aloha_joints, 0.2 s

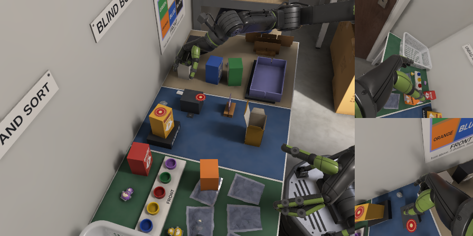R joints 59 39 -45 84 36 -71 108, 680 -260 127, 50 53 -69, 53 -81 -24, 54, tips 15 -2 125, 15 90 126, 6 44 74, -10 40 66, -22 39 60. L joints 32 35 -13 134 10 -94 134, 528 255 257, 87 -44 -22, -35 -87 33, 96, tips 15 12 123, 21 -106 124, 4 -106 125, -13 -107 122, -28 -104 102. Torso joints 353. Base. Camera 731 529 789, -1 -66 -75, -99 10 -7
[0.559, 0.603, -0.230, 2.340, 0.169, -1.645, 2.344, 1.00, 0.015, 0.012, 0.123, 0.021, -0.106, 0.124, 0.004, -0.106, 0.125, -0.013, -0.107, 0.122, -0.028, -0.104, 0.102, 1.023, 0.683, -0.786, 1.467, 0.620, -1.238, 1.884, 0.56, 0.015, -0.002, 0.125, 0.015, 0.090, 0.126, 0.006, 0.044, 0.074, -0.010, 0.040, 0.066, -0.022, 0.039, 0.060, 0.353, 0.000, 0.000, 0.000]

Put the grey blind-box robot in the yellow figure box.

[0.559, 0.603, -0.230, 2.340, 0.169, -1.645, 2.344, 1.00, 0.015, 0.012, 0.123, 0.021, -0.106, 0.124, 0.004, -0.106, 0.125, -0.013, -0.107, 0.122, -0.028, -0.104, 0.102, 1.023, 0.667, -0.789, 1.427, 0.614, -1.213, 1.870, 0.42, 0.015, 0.007, 0.125, 0.015, 0.079, 0.126, 0.006, 0.044, 0.074, -0.010, 0.041, 0.066, -0.021, 0.039, 0.059, 0.353, 0.000, 0.000, 0.000]
